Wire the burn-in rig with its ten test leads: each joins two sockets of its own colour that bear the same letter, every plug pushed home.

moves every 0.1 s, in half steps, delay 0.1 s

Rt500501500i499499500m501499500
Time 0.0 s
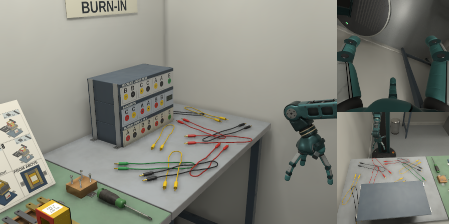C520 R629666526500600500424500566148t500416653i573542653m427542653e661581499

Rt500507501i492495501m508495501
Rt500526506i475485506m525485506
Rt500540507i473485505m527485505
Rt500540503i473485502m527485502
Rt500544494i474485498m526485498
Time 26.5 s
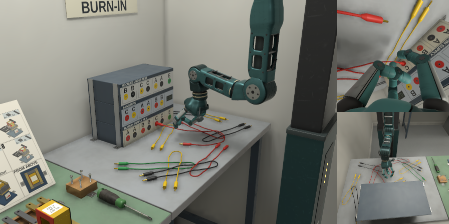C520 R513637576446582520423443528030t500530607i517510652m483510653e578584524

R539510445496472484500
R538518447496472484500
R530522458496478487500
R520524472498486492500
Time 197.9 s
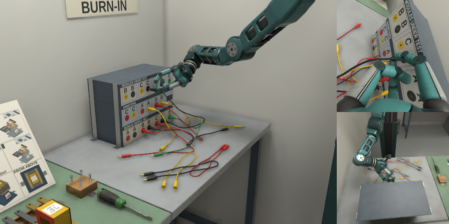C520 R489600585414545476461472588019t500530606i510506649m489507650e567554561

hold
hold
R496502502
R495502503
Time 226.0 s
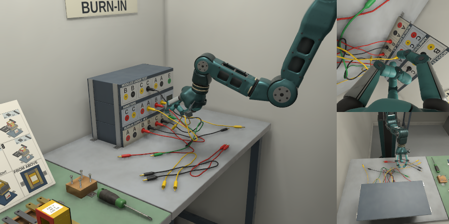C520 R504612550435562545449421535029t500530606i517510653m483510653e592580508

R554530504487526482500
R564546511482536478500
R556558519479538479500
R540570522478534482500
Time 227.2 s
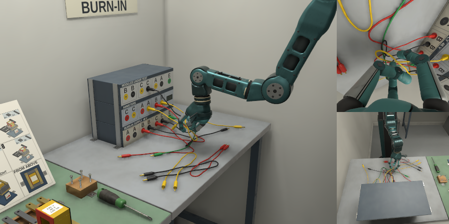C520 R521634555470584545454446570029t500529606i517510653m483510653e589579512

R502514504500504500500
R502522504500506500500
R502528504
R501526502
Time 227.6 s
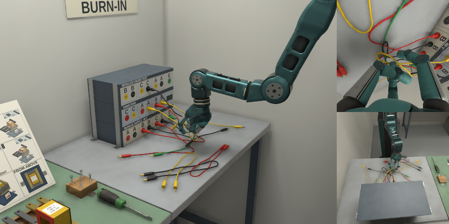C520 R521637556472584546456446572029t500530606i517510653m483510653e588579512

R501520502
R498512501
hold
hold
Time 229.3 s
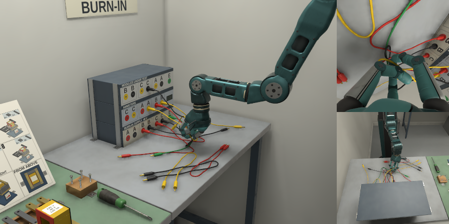C520 R521641556472584546456446572011t500530606i505503647m495503647e588578512

R501440493523488515500
R502430490527486518500
R498430492525486519500
R493430495525484519500
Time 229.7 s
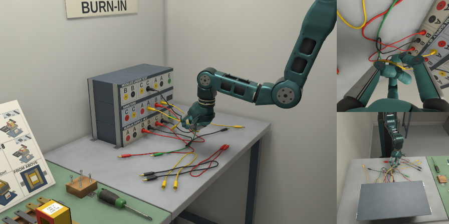C520 R520629555459572555457431558011t500530606i505503646m495503647e595581508

R488432495525484519500
R482436496523482520500
R479436497521482519500
R479434497518484518500
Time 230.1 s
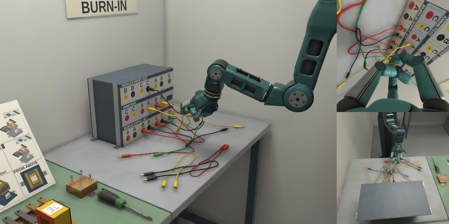C520 R517613554442555560462416539011t500530606i505503646m495503647e603583504

R478434496518484518500
R476436496516484519500
R474436497513484518500
R472438498512486514500
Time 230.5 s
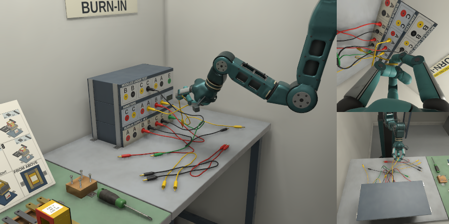C520 R511598553428539558470408524011t500530606i505503646m495503647e605583503

R472442498511488513500
R481464498506492508500
hold
R500498500501500502500
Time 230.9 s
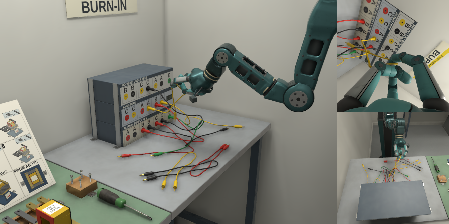C520 R506588552421530554475405517011t500529606i505503646m495503647e603583503

hold
hold
Ri482489483
R500502500
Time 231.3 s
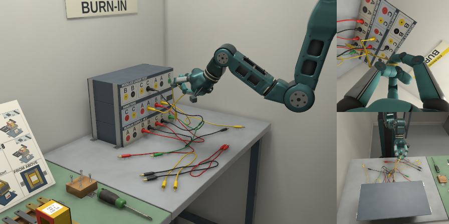C520 R506588552421529554476404516011t500530606i505503646m495503647e603583503

hold
R497488499502500504500i481489483m519489484
R490468498506500508500
R483454497508500512500
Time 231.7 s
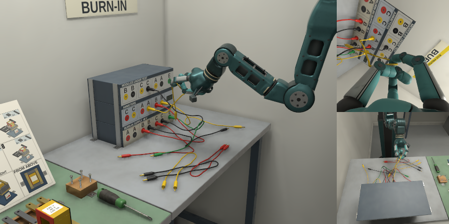C520 R506586552421527555478404515011t500530606i505503646m495503647e603583503

R479450493508500512500
R476452488507500510500
R471456483507500510500
R470458479504500509500
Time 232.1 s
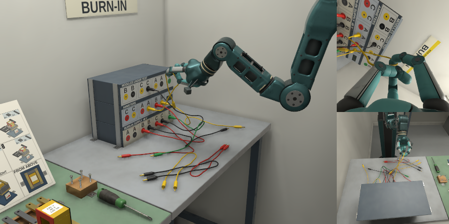C520 R501575550419517556486402510011t500530606i505503646m495503647e600582504

R470464477504500507500
R481480485
R493494495
hold
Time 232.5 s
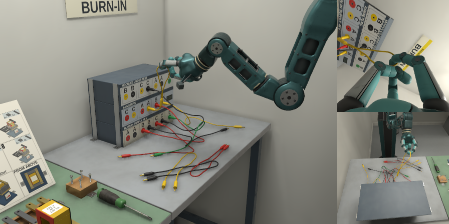C520 R496569547419513557490401508011t500530606i505503646m495503647e594581504

hold
hold
hold
hold
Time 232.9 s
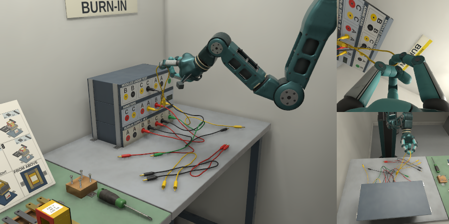C520 R496569547419513557490401508011t500529606i505503646m495503647e594581504

R504500498500504500500
R520502495501518502500
R538502490504532503500
R552502487504540504500
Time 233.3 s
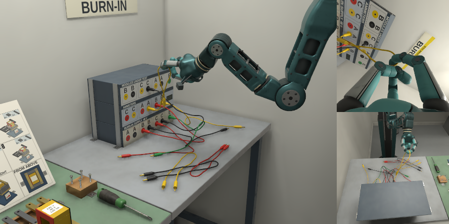C520 R497569547422512561491401508011t500530606i505503646m495503647e595581503

R559502488504542504500
R564504495503538501500
R567510500500534500500
R567516504500528500500
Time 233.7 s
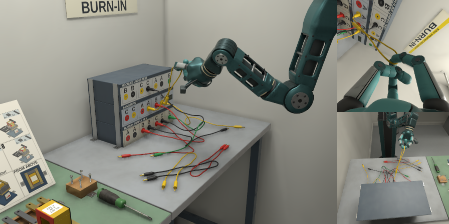C520 R512571545446509583495400507011t500530606i505503646m495503647e599582499

R567520504500524500500
R566524507500524500500
R564528508500524500500
R560536508497522499500
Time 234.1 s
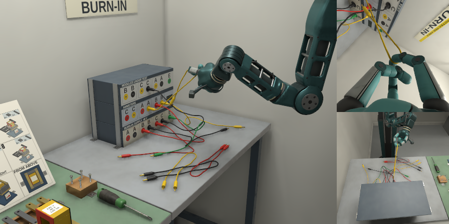C520 R527576548462509592496400508011t500530606i505503646m495503647e606583499

R554542509493520499500
R547548510489518496500
R542550508487516497500
R525532505492510497500
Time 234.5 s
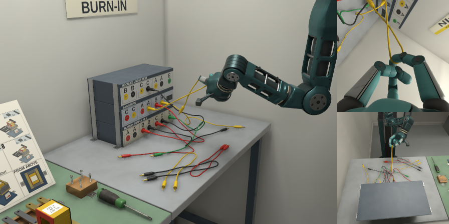C520 R538586550476515596497401514011t500530606i505503646m495503647e612584499

R510512502
hold
R501500497
hold
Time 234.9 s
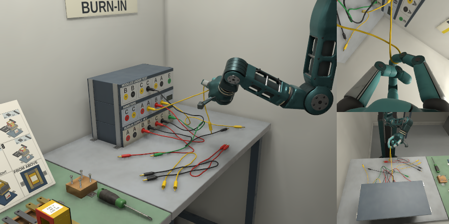C520 R540589551479517596496401516011t500529606i505503646m495503647e614584499

hold
hold
hold
hold
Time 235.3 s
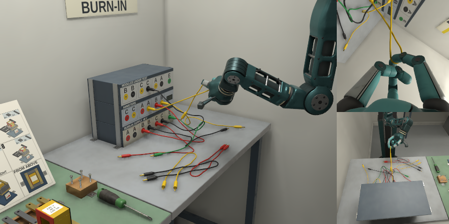C520 R540589551479517596496401517011t500530606i505503646m495503647e614584499

hold
hold
hold
hold
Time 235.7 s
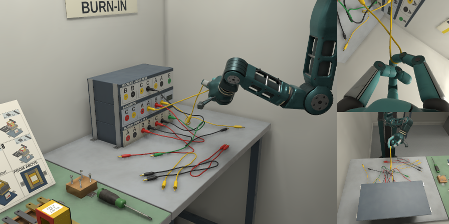C520 R540589551479517596496401517011t500530606i505503646m495503647e614584499

hold
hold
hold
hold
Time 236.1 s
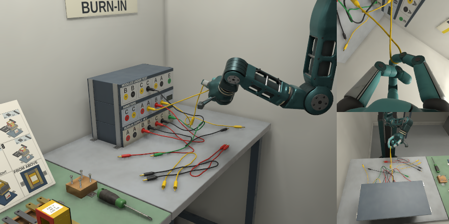C520 R540589551479517596496401517011t500530606i505503646m495503647e614584499

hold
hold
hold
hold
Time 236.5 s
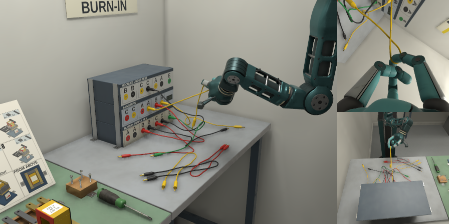C520 R540589551479517596496401517011t500530606i505503646m495503647e614584499

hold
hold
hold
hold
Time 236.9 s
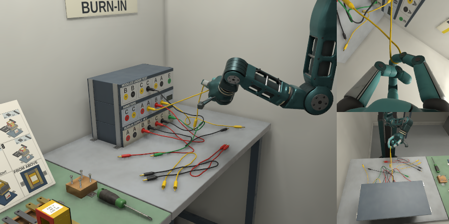C520 R540589551479517596496401517011t500529606i505503646m495503647e614584499

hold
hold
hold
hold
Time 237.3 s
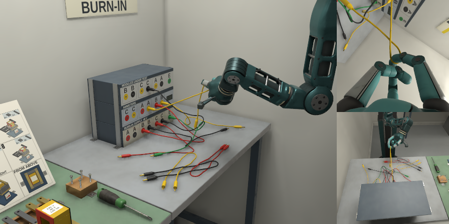C520 R540589551479517596496401517011t500530606i505503646m495503647e614584499

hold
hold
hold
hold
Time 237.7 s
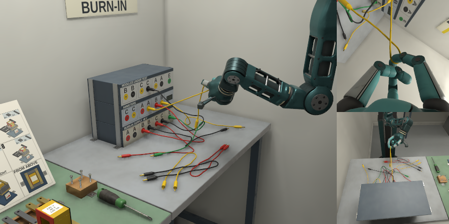C520 R540589551479517596496401517011t500530606i505503646m495503647e614584499

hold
R504500498
R521506496501506502500
R540512495503512501500
R551516495504516500500
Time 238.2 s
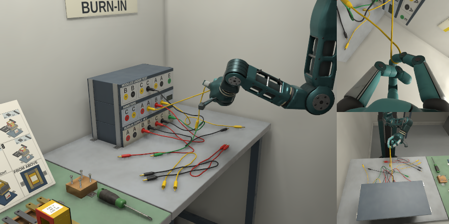C520 R542590551482516597498401516011t500530606i506503646m495503647e615584499

R555518493504516500500
R550524488502514499500i480489483m518490484
R546530488500514500500
R537536488496512500500i480488484m515491485
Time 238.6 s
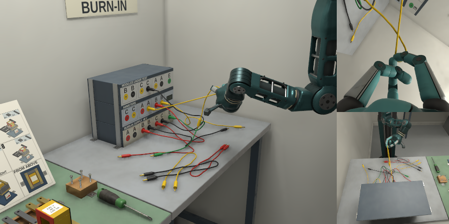C520 R551595551492514599499401514011t500530606i509505648m501499642e620583500

R527542487488508499500m509495487
R521546487484506499500i480489483m505497489
R518548487479504499500m504498489
R514548488478504500500i483490484m504498490
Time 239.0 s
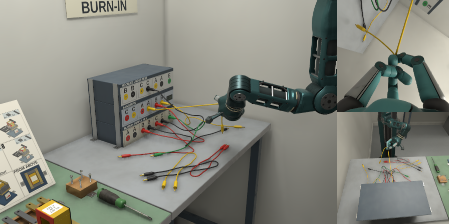C520 R554605550498522597500403522015t500530604i503502645m512493628e621583500

R509546487476504501500i484491484
R498542479478502500500i485491484
R488538472479502499500t500499503i485491484
R481534467481502498500i485492484
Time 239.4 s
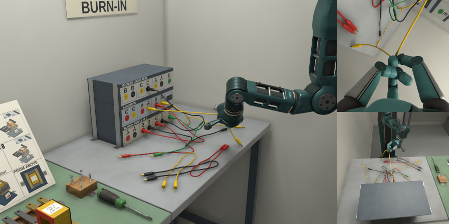C520 R553615547501537593501407537013t500530604i500500641m512493625e620583499

R478532464484502499500i486492484
R476528465485502501500i486492484
R474528466485502501500i486492484
R472528467484502499500i486492484
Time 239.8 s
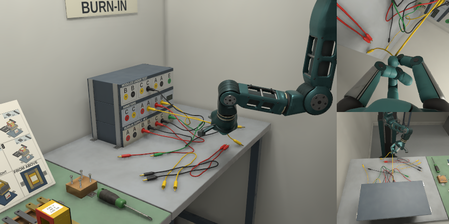C520 R548622540503547588502412547014t500531603i499499639m512493624e613584499

R470528468484502499500t500499503
R470530468485502501500i486492484
R470530468483500502500
R469530469483500502500
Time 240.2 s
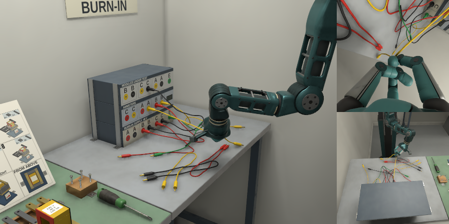C520 R543627534505555584503416555014t500531603i498499639m512493624e606583499

R470530471482502500500i486492484
R469528469482502500500
R469528469483502502500
R470528468483502502500t500499503
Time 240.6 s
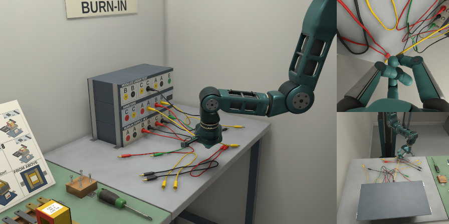C520 R535634528506565576505424565014t500531604i498499639m512493624e599582499

R470528468483502502500
R468528467483502502500
R469528464482500500500
R470526462482500500500t500499503
